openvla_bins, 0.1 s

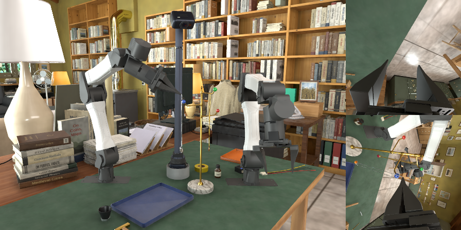R 20 -77 946, 87 49 -7, 49 -87 0, 0. L 334 172 843, 2 98 -18, 90 -9 -42, 73. Camera 466, -1 -98 -18

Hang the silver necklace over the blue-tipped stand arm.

128 128 128 128 128 128 0 128 128 128 128 128 128 248
